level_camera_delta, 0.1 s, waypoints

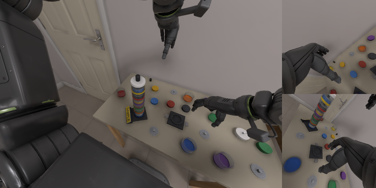R 240 326 174, 0 100 1, -55 0 83, 68, tips 13 -1 104, 20 79 106, 5 80 105, -8 33 56, -18 33 50. L 100 157 353, 0 100 0, -44 0 -90, 81, tips 13 10 103, 18 -89 104, 3 -90 105, -11 -90 102, -24 -88 86. Base. Camera 488, 0 75 66, 100 0 0

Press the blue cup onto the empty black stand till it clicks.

R490526477499468500499t500500500i500500500m500500500r500500500l499500501 L499500500500501499500 B500500500
